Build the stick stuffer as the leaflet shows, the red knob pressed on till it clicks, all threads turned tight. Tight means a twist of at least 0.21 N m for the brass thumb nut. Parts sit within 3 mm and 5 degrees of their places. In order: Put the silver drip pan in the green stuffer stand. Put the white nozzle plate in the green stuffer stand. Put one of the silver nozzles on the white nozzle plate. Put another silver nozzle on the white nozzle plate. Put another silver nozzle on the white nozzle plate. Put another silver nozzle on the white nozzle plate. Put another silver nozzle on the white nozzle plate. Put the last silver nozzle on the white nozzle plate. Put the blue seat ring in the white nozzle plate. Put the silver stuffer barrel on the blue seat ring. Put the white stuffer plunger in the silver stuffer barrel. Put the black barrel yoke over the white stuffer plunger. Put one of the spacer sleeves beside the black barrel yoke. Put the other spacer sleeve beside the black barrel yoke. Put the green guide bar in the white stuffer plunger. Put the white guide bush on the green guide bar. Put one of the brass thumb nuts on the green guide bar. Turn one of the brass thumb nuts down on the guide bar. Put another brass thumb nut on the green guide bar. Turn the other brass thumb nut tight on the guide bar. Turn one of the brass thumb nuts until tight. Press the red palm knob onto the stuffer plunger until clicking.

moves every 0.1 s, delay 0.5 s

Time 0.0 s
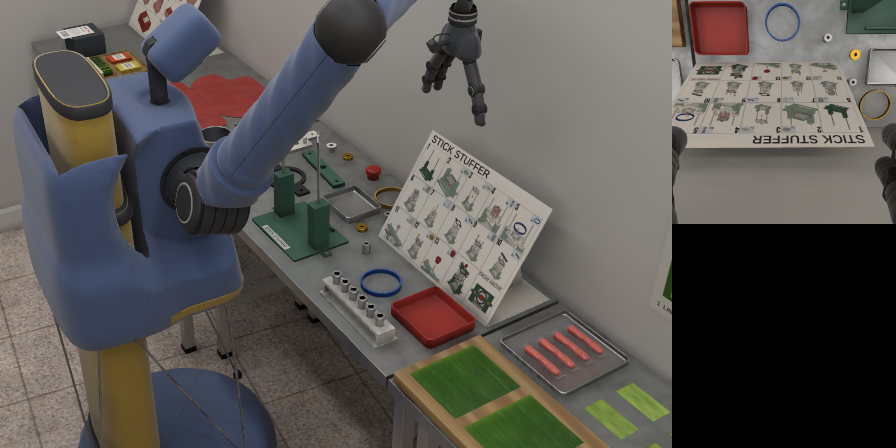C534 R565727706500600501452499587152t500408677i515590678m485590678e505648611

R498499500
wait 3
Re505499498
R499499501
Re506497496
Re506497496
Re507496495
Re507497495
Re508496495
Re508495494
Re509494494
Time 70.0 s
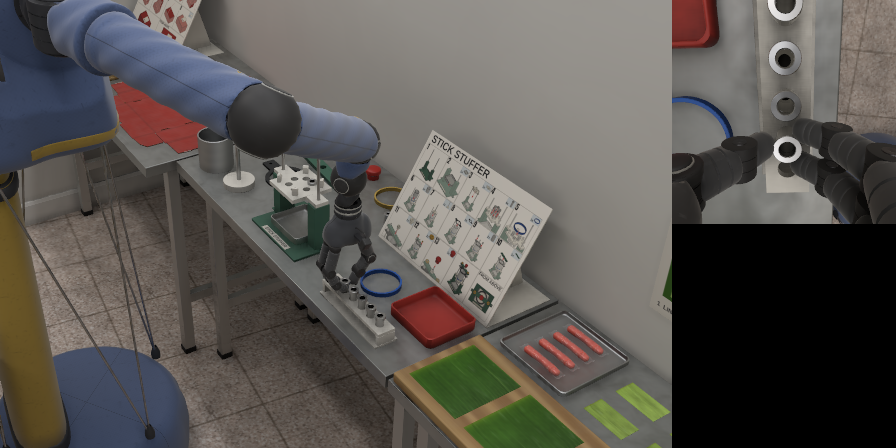C534 R508817665501600501411501455012t500481676i515516678m485516678e469674580

R510480540
R510479546500501500500
R511479547
R510479548500502500500e528487539
R509480549
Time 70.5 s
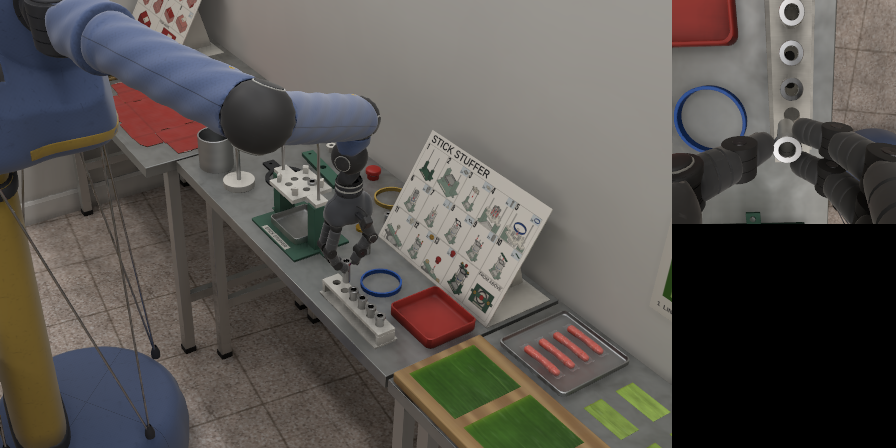C534 R509805668501600502411502455012t500481676i515516678m485516678e469671579

R507481550499502500500
R504482549499502501500
R502482550500502500500
R498483550500502500500e519492540
R492483550500502500500e518491542
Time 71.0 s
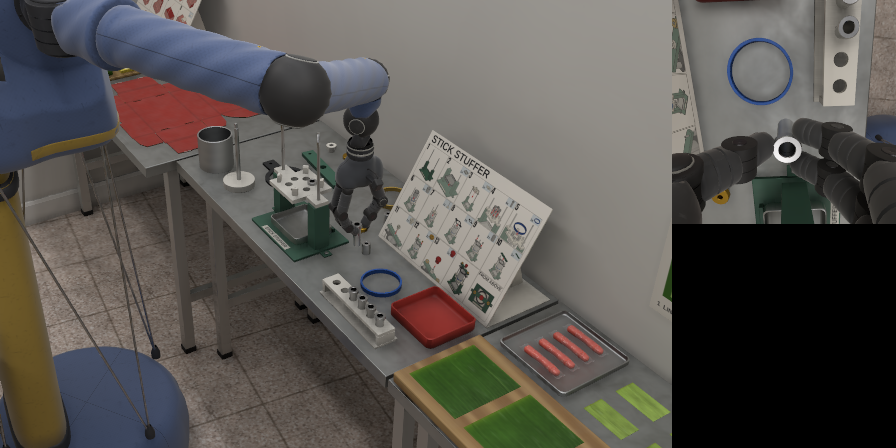C534 R514795692500600502410501457012t500481676i515516678m485516678e483667597

R486483549500502500500e515493538
R478484545500503500500e512496534
R470486540e510488534
R461487532500502500500e507478530
R455491523500502500500e505486523
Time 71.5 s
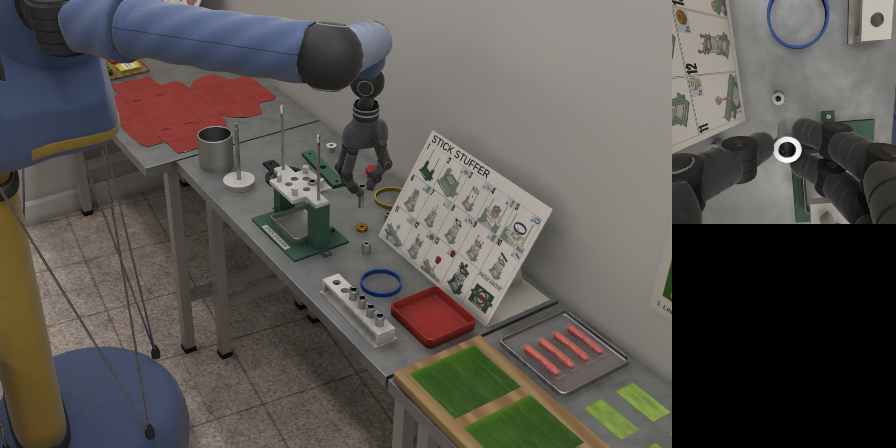C534 R517786719500600501408500460012t500481676i515516678m485516678e496662620

R453495513e503498513
R456497506501501501500e501502508
R467500501e500505503
R479500499500501501500
R489500500
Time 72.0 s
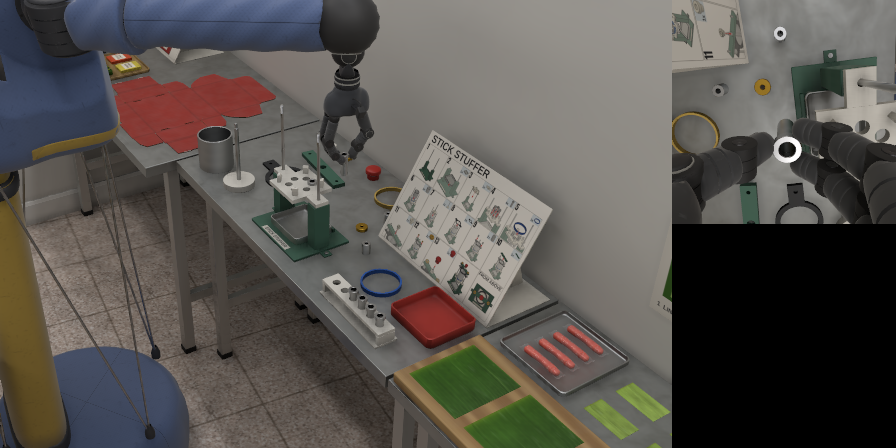C534 R504779741500600500407500464012t500481676i515516678m485516678e503654641

R496500501
hold
hold
hold
R497507499501500500500
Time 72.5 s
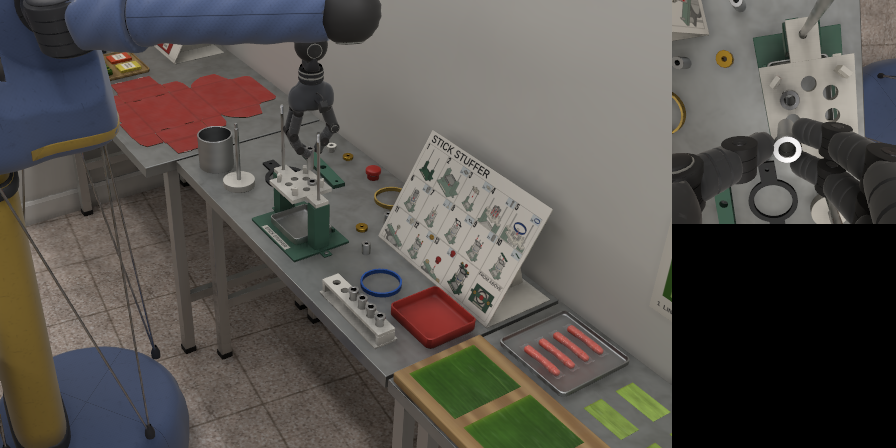C534 R484778745499600501406500466012t500481676i515516678m485516678e504654646

R495515499502500501500
R496515499
R498511500
R498508501
R498508501
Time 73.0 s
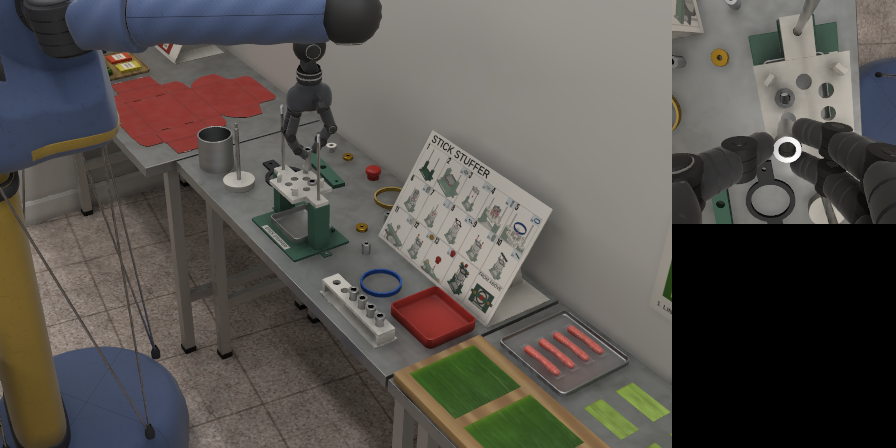C534 R484778745499600501406499466012t500481676i515516678m485516678e504654646

R498514500
R499520500
R499518500e501511501
R499512500
R498505501
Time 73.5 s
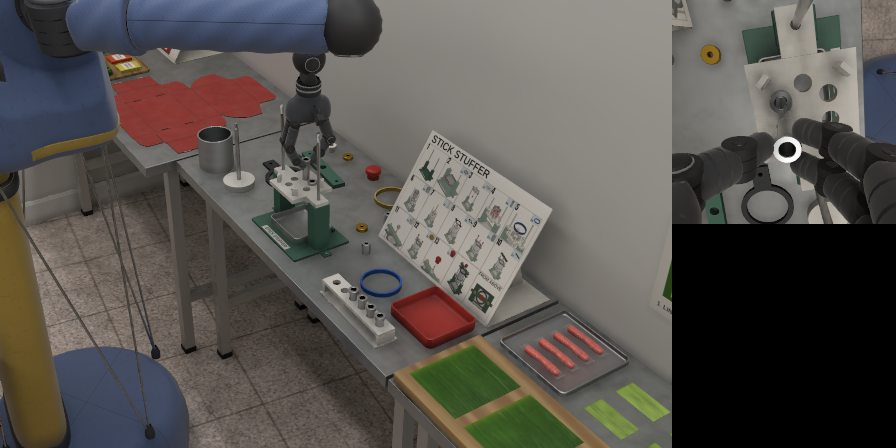C534 R483786744498600503406499466012t500481676i515516678m485516678e504660645

R498501501
hold
hold
Rt500504499i500498500m500496499
Rt500499500i500499500m500499500
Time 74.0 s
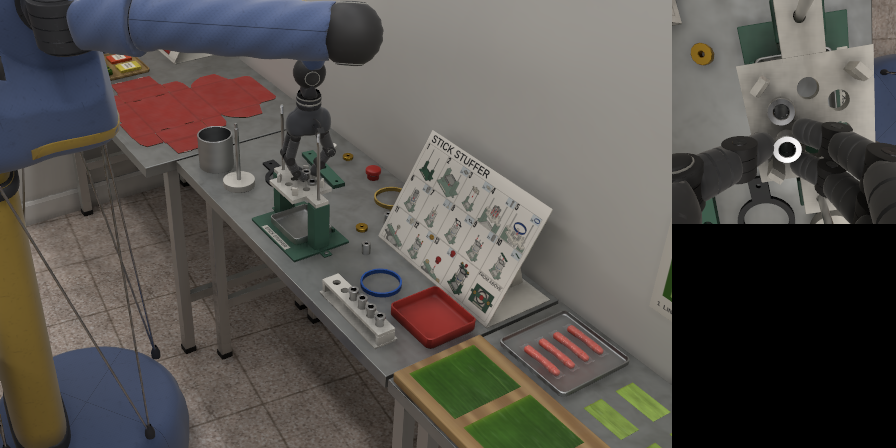C534 R483794744497600502406498466012t500481676i515516678m485516678e505665646

Rt500498500i500502500m500502500
Rt500497500i500503500m500503500
Rt500497500i500504500m500504500
Rt500492500i500510500m500510500
Rt500491500i500511500m500511500
Rt500491500i500511500m500510499
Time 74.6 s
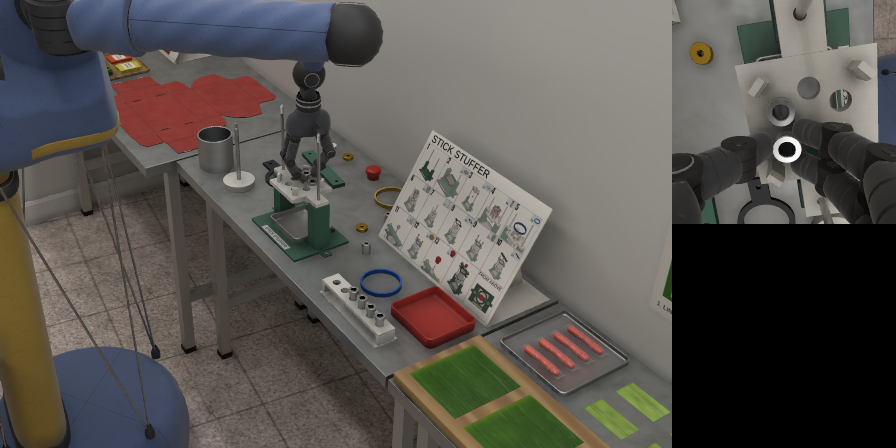C534 R483795744498600503406499466014t500480676i515516678m485517678e505665647

Rt500494500i500508500m500503499
Rt500500501i500501500m500499500
Rt500503501i500499501
Rt500504500i500497500
Ri500497500
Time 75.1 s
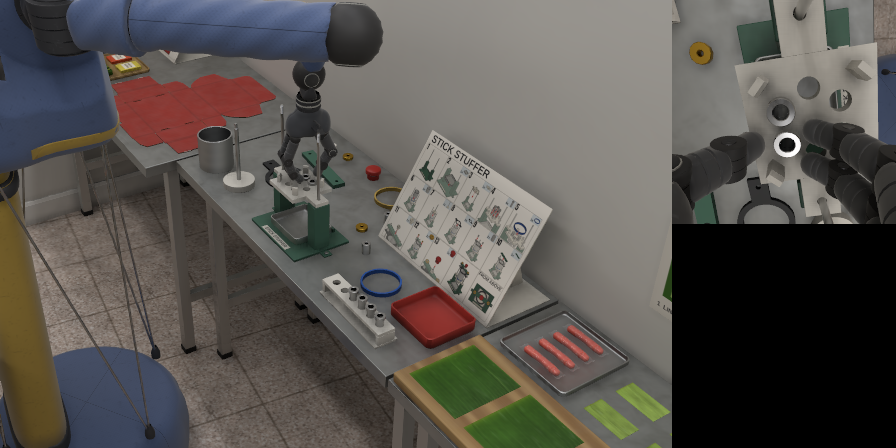C534 R483795745498600503406499466032t500471676i515526678m485527678e505665647

Ri500497500
hold
hold
R499489500t500496500i500504500m500503500
R499479500
R500478500t500497500
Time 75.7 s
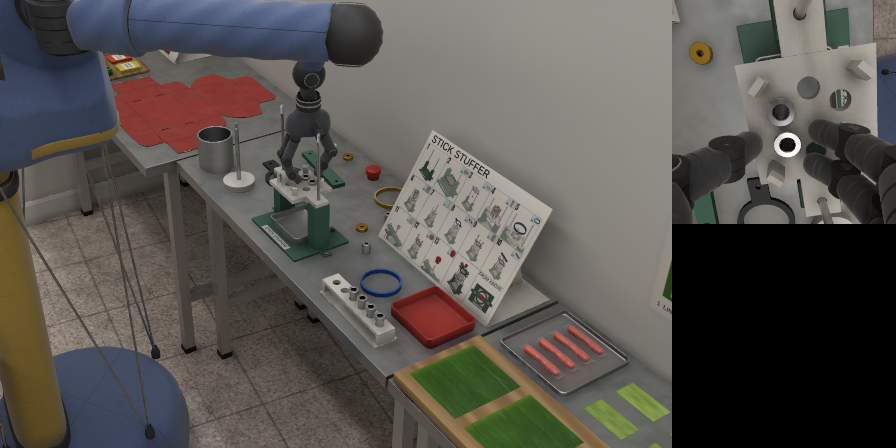C534 R483795744498600503406499466034t500471677i515528678m485527678e505665647

R503484500i500501500
R514487501
R527488500e498490493
R539488497
R546488492500499499500
R546490483
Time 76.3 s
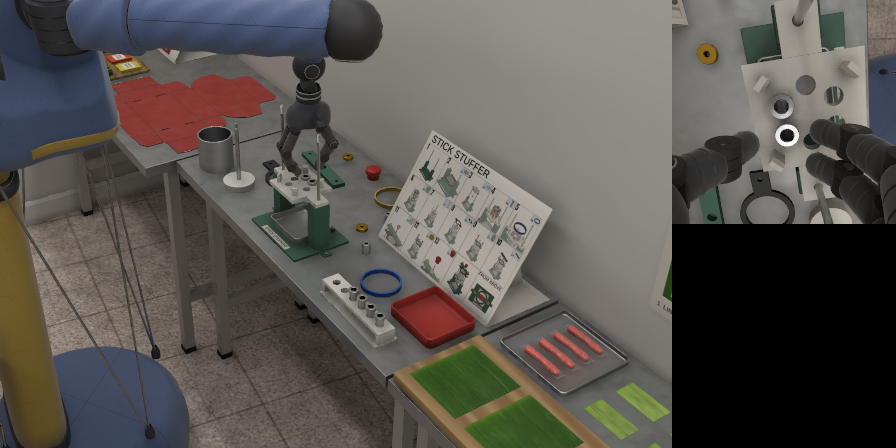C534 R483789744498600503406499466040t500468677i515530678m485530678e504662645

R542493474
R532499463e489500468
R521505454499500499500e487502463
R510510450499499499500e485507459
R503512449e483509458
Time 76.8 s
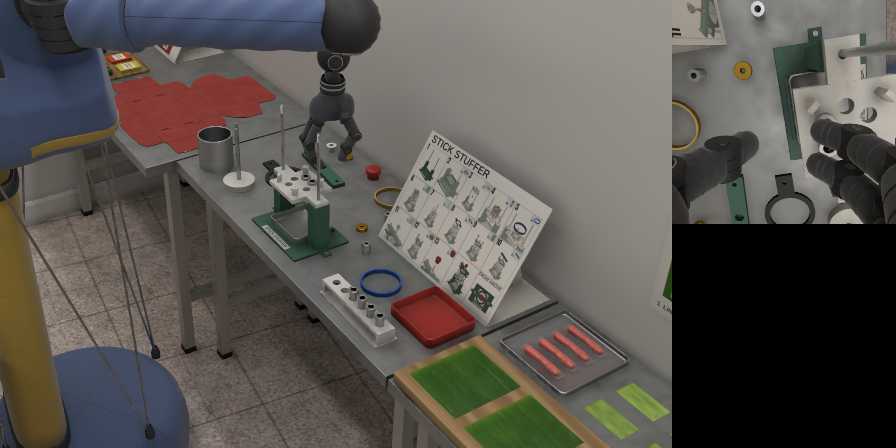C534 R499783743498600503406499465040t500468677i515531678m485530678e503657641

R498516449e481511457
R496516449e479510458
R494516449500499499500
R493516450
R493517450
